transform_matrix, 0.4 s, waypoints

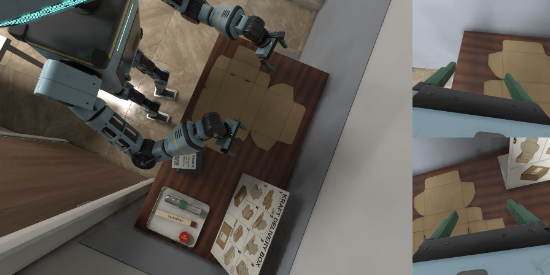R 621 -233 194, 60 -6 -80, -12 -99 -1, 110. L 701 195 158, 74 -6 -67, -20 -97 -13, 110. Base. Camera 504 -337 1127, -2 9 -100, 96 28 0
right matrix: 0.794 -0.121 0.595 0.621 -0.103 -0.993 -0.063 -0.233 0.599 -0.011 -0.801 0.194; gripper: 0.110
left matrix: 0.641 -0.200 0.741 0.701 -0.232 -0.971 -0.062 0.195 0.732 -0.132 -0.668 0.158; gripper: 0.110
base: 0.000 0.000 0.000

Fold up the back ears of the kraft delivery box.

left matrix: 0.779 -0.128 0.614 0.674 -0.109 -0.992 -0.068 0.204 0.617 -0.014 -0.787 0.116
